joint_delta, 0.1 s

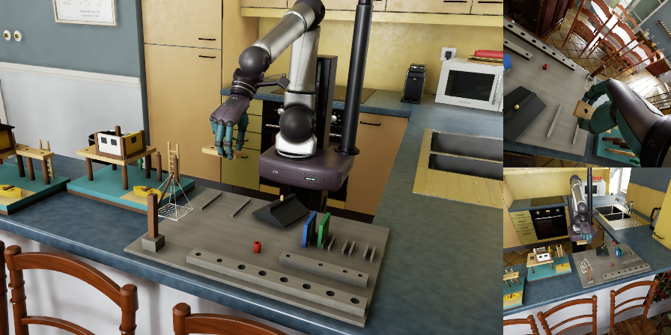R joints -4 -6 -10 116 -3 33 3, 465 -33 168, 0 0 -100, 99 -12 0, 31, tips 15 23 124, 24 68 125, 7 69 125, -10 42 56, -22 41 51. Torso joints 643. Base. Camera 1315 393 496, -85 -37 -36, -41 91 3

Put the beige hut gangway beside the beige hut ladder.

R529523367465686535193485t501513497i499493499m499495499r500500500l501499501 B500500500
